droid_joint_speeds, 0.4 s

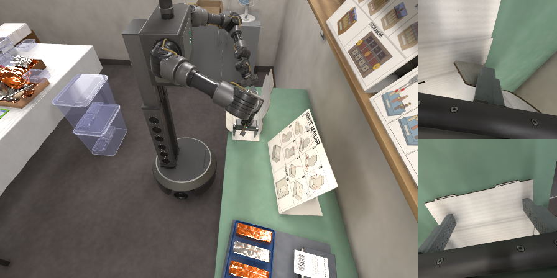R joints 82 32 -124 102 -45 -10 68, 457 -208 16, 1 17 -99, -100 4 0, 109. L joints 70 39 -112 106 -14 -32 32, 537 136 51, 49 -44 -75, 83 -2 55, 0. Torso joints 811. Base. Camera 338 -1091 978, -7 65 -75, 100 8 -2

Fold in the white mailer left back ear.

[0.00, -0.01, 0.00, 0.01, -0.01, -0.01, 0.02, 0.00, 0.01, -0.37, 0.09, 0.12, -0.57, -0.69, 0.56, 1.00, 0.000, 0.000, 0.000, -0.002]
